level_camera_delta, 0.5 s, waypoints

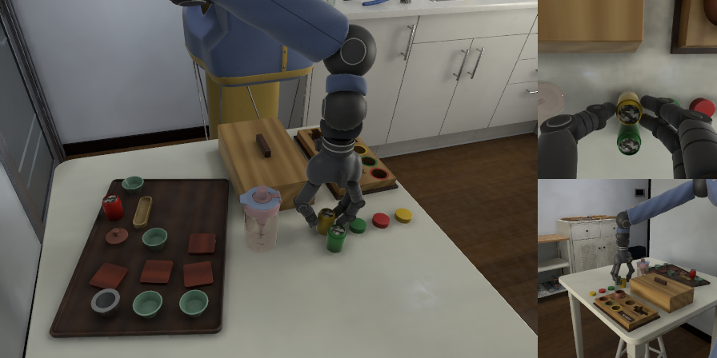R 145 593 617, 1 100 0, 97 -1 24, 35, tips 0 -29 176, 15 29 178, -15 29 178. Camera 636, 2 62 78, 100 -3 0

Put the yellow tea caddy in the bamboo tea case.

R500500500500500500481t500503500i500497500m500495500
